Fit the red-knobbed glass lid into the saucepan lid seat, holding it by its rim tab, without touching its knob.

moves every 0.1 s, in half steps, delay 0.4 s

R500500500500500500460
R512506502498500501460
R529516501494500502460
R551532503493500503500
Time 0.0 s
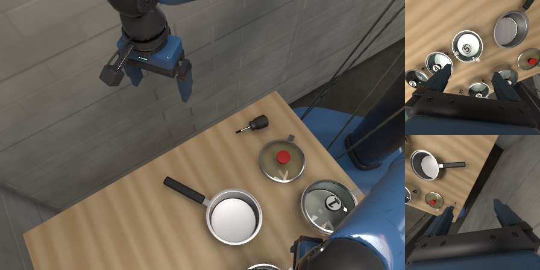C564 R472631340499600499407499538094e536587387 L529648253498600499520502598094e589615302

R570544506489500505463
R583554506487500505500
R589556506484500504500
R590556508484500504500
R587558507485500506500
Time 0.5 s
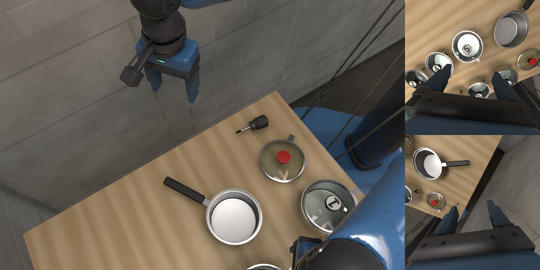C564 R482638340496600493407499538053e546599392 L529648253498600499520502598094e589615302

R587558505485500506500
R587556507484500504500
R589556506484500504500
R589556506485500506500
R587556507485500506500
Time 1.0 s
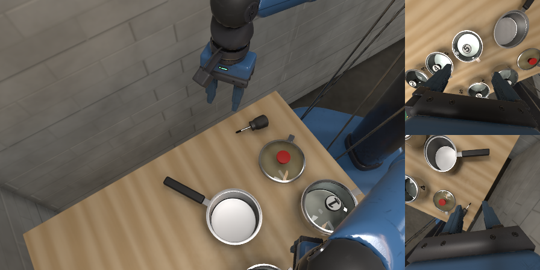C564 R506653342490597479407499538044e569616407 L529648253498600499520502598094e589615302

R587556507484500504500
R585558506484500504500
R578564504485500506500
R562564504487500505500
R547562504488500503500
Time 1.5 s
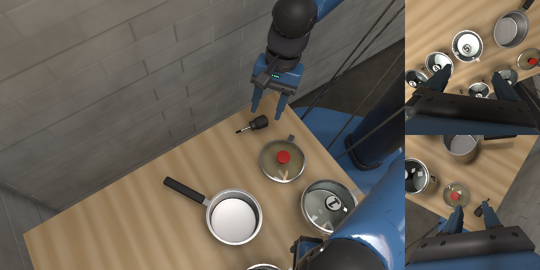C564 R531669344485593465408500538044e590622426 L529648253498600499520502598094e589615302

R531552502490500502500
R518538501494500502500
R508522499496498502500
hold
hold
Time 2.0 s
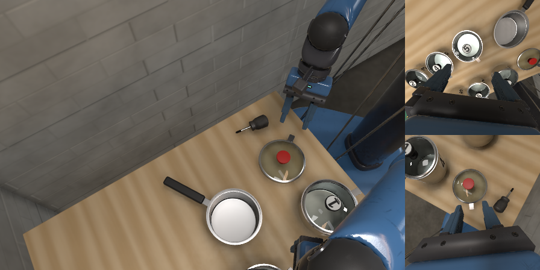C564 R546685345481587455408500539044e599621438 L529648253498600499520502598094e589615302

hold
hold
R498518496
R496538491
R495546487
R495544487500502500500
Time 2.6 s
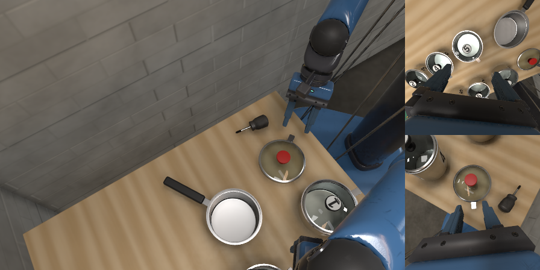C564 R547688344481586453407500538044e599621439 L529648253498600499520502598094e589615302

R496536491
R498522494
R499510498 L501498502
hold
hold
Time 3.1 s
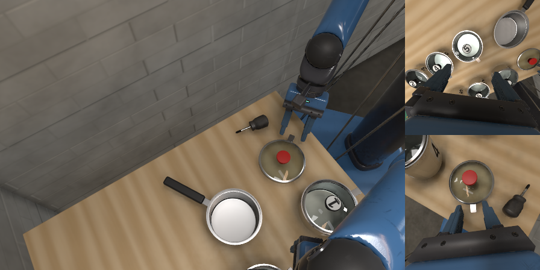C564 R546699342481587454408500539044e596622434 L529648253498600499520502598094e589615302

R502500499502500499460
R502500499502500499460
R500498500500500500460
hold
R500500500500500500468
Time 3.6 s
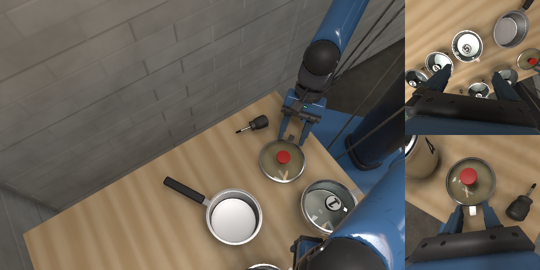C564 R546701341481587454408500539044e595622433 L529648253498600499520502598094e589615303

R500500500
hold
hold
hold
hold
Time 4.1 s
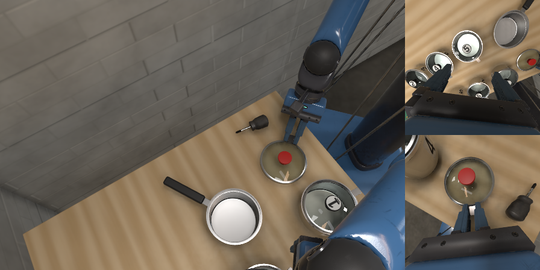C564 R546701341481587454408500539014e595622433 L529648253498600499520502598094e589615303

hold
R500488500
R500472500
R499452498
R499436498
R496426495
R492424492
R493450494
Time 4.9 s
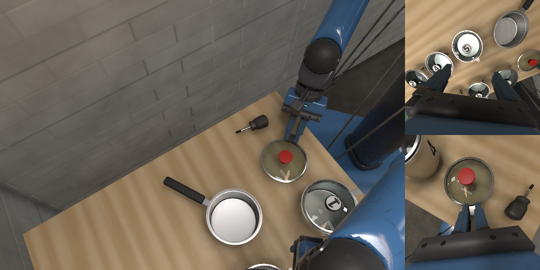C564 R546696341481587454408500539015e596622434 L529648253498600499520502598094e589615302

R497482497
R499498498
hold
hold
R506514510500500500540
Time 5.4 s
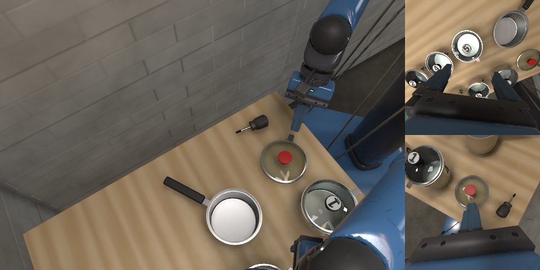C564 R545680340481587454408500539000e597622435 L529648253498600499520502598094e589615303

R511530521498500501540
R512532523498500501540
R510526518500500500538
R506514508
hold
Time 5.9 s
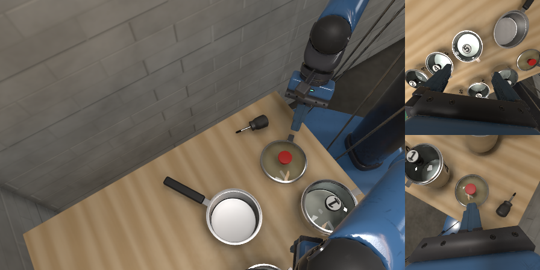C564 R546683342481587454408500538006e598621437 L529648253498600499520502598094e589615303

hold
R500500500
hold
hold
R499512498
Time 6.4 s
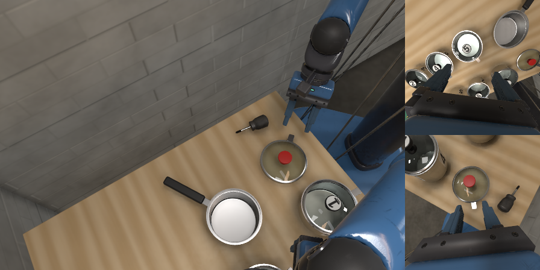C564 R547687344481587454408500538044e599621439 L529648253498600499520502598094e589615303

R496528495
R494538492
R495544489
R496540491498498501500
R497532493
R498522496500500500500
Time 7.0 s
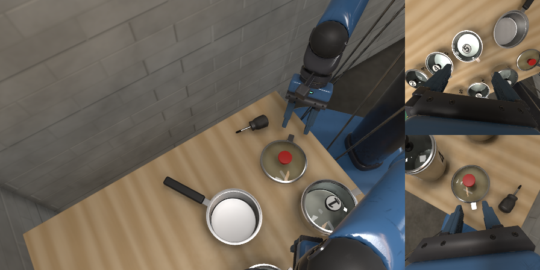C564 R547691344481587454408500538044e598622437 L529648253498600499520502598094e589615303

R499514498
R499506498
hold
hold
R500500500500500500460
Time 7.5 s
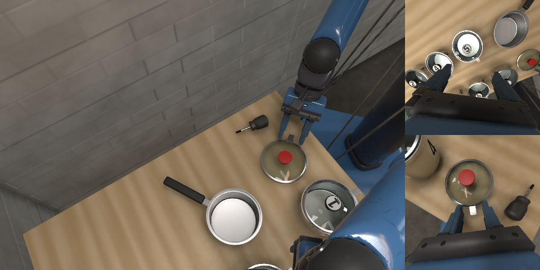C564 R546700342481586453407500538044e595622433 L529648253498600499520502598094e589615303

R501500502500500500460
R501500502500500500460
R500500500
R500500500500500500471
hold
hold
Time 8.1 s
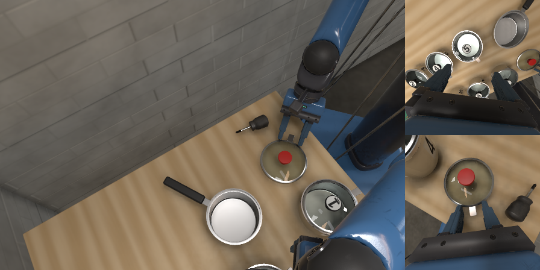C564 R546701341481586453407500538029e595622433 L529648253498600499520502598094e589615303

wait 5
R500486500
R500472500
R498452496
R498436496
R496424495
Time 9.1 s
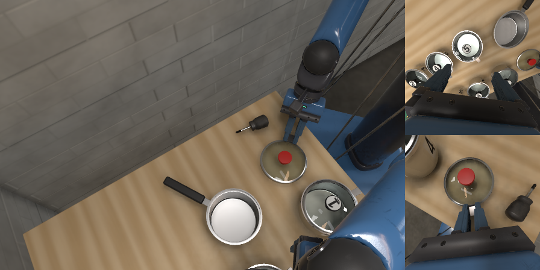C564 R546701342481587454407500538014e595622433 L529648253498600499520502598094e589615303

R494422492
R492434490
R492452490
R495474493
hold
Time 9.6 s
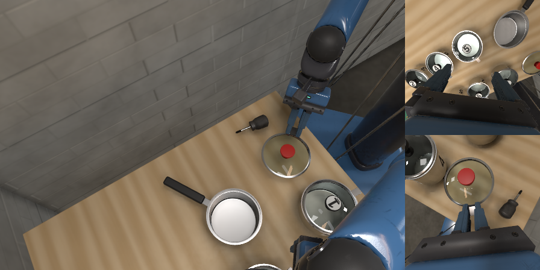C564 R545685341481587454407500538014e597622436 L529648253498600499520502598094e589615302

hold
R485498485500500500500
R467494468502500499500
R451492449504500498500
R439494437504500498500
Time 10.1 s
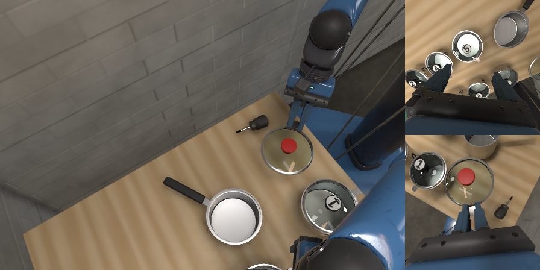C564 R544676339481587454407500538014e596622435 L529648253498600499520502598094e589615302

R432496431504500498500
R433498433504500498500
R440500439504500500500
R445502447504500500500
R455504456
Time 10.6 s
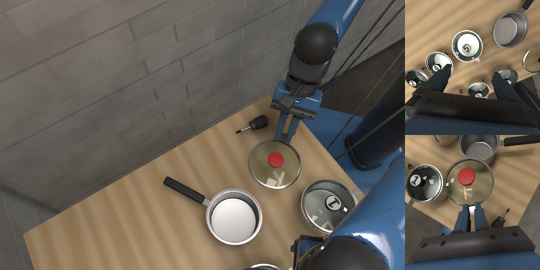C564 R532675327483588456407500538014e585621417 L529648253498600499520502598094e589615303

R466504465500500500500
R477502477
R486500486500500500500
R493500494
hold
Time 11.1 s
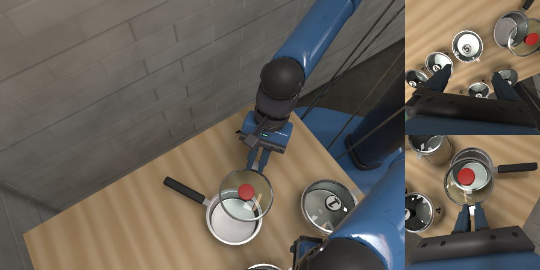C564 R517677312484590460407500538014e572614399 L529648253498600499520502598094e589615303

hold
hold
hold
R496508484
R490518472500502500500
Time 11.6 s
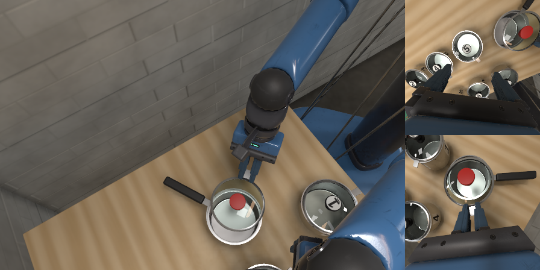C564 R514677309484590460407500538014e569612397 L529648253498600499520502598094e589615303

R491520478
R495518489500500500500
R498514496
R499510498
R499508498496500502500
R499508498494500502500
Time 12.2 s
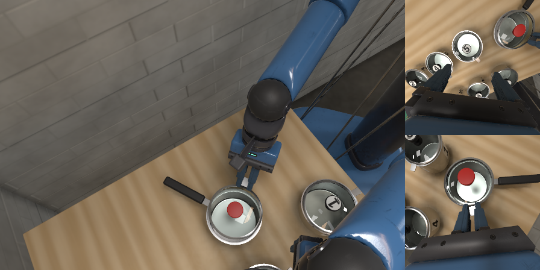C564 R512681305484591461408500538014e566609391 L529648253498600499520502598094e589615303

R500508500493500503500
R500508500493500503500
R501510502493500503500
R501510502493500503500
R503506501494500502500
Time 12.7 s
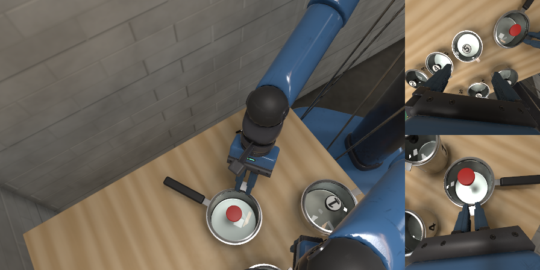C564 R512684304483589459408500538014e566608391 L529648253498600499520502598094e589615303

hold
hold
R500500500
hold
hold
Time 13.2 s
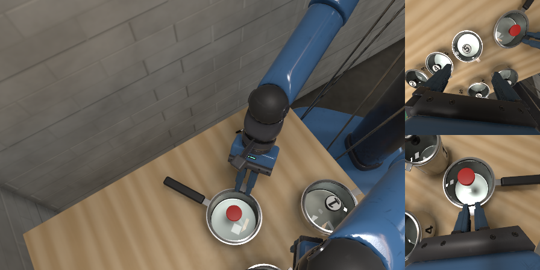C564 R512686304481586453408500538014e567610393 L529648253498600499520502598094e589615303

hold
hold
R500500500500500500518
hold
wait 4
R500498500
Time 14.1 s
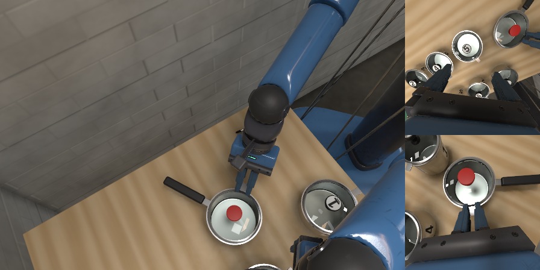C564 R512686304481586453407500538014e567610393 L529648253498600499520502598094e589615303

R502488506
R505476513
R509458522
R512438530
R514432533
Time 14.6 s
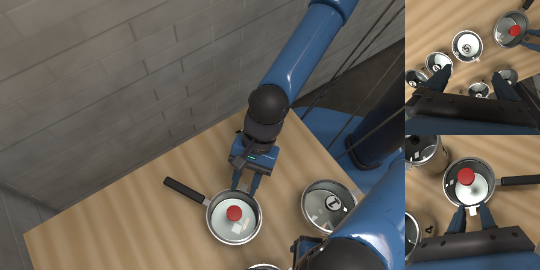C564 R512686304481586453407500538032e568610394 L529648253498600499520502598094e589615303

R514436533
R509450527
R505466517
R503482507
R501494502
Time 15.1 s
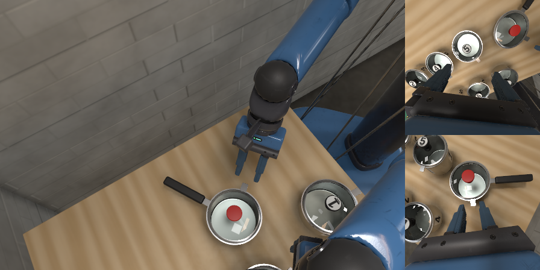C564 R515672311481586453408500538032e574616404 L529648253498600499520502598094e589615302

hold
hold
hold
hold
hold
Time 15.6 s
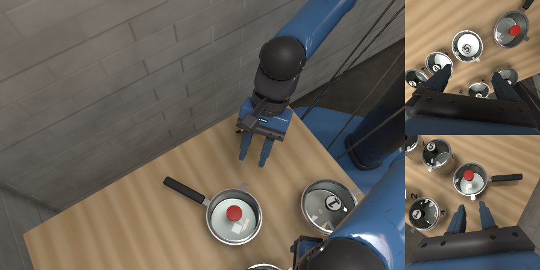C564 R516665314481586453408500538032e575617406 L529648253498600499520502598094e589615302

hold
hold
hold
hold
hold
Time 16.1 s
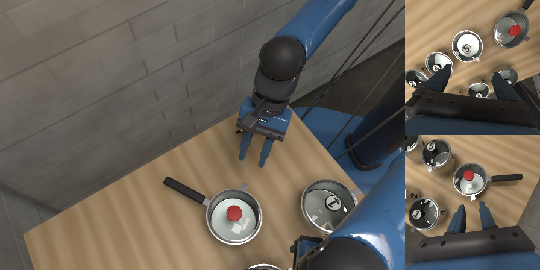C564 R516665314481586453408500538032e575617406 L529648253498600499520502598094e589615302

hold
hold
hold
hold
hold
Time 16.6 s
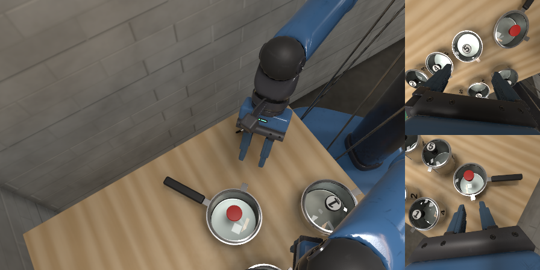C564 R516665314481586453408500538032e575617406 L529648253498600499520502598094e589615302

done
